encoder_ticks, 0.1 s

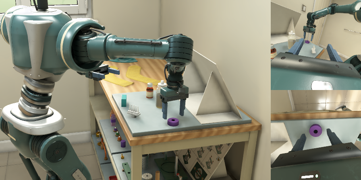R joints 97 62 -124 106 -95 64 -27, 412 -324 65, -1 -1 -100, -95 32 1, 72. L joints 53 52 -93 109 9 36 -136, 354 13 174, 1 -100 7, -100 -1 1, 80. Torso joints 426. Base. Camera -643 -1168 692, 65 67 -36, 72 -70 1
3156,2753,642,3260,972,2774,1743,72,2654,2639,995,3286,2150,2455,503,80,426,0,0,2048

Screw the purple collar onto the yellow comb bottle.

3146,2749,640,3254,967,2765,1746,72,2654,2639,995,3286,2150,2455,504,80,426,0,0,2048
